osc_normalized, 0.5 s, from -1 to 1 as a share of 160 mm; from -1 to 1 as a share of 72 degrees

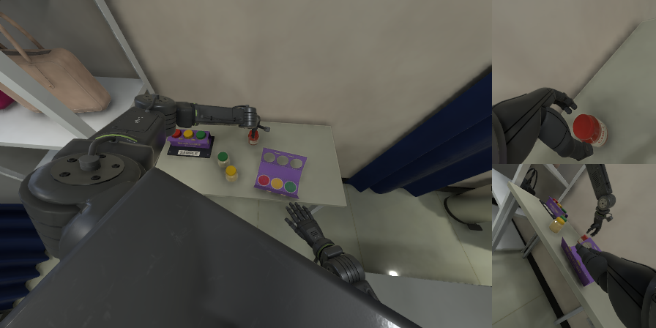R 285 -79 838, 15 19 -97, 60 76 24, 25, tips 46 87 62, 22 121 81, 3 129 86, -15 122 82, -33 103 71. L 591 266 864, 0 0 -100, -96 -27 0, 59, tips 13 -4 104, 20 -75 105, 5 -75 105, -8 -33 56, -18 -33 50. Base. Head 30 61. Camera 110 33 1490, 42 25 -87, 50 -86 0

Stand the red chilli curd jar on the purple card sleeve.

[0.000, 0.000, 0.000, 0.000, 0.000, 0.000, 0.37, 0.000, 0.000, 0.000, 0.000, 0.000, 0.000, 0.000, 0.000, 0.000, 0.000, 0.000, 0.000, 0.000, 0.000, 0.000, 0.032, 0.036, -0.003, 0.000, 0.000, 0.000, -0.47, 0.000, 0.000, 0.000, 0.000, 0.000, 0.000, 0.000, 0.000, 0.000, 0.000, 0.000, 0.000, 0.000, 0.000, 0.000, 0.000, 0.000, 0.000, 0.000, 0.000]
